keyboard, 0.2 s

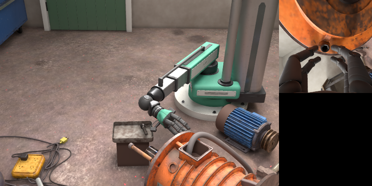R 190 883 1145, 68 17 -72, 24 87 43, 32, tips 18 -26 146, 18 23 146, -18 21 146, -18 -22 147. Camera 1184, 0 51 86, 100 1 0

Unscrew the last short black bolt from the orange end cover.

> a3 r5 s4 i13 e3 l15 z2 thumb 0 -1 0
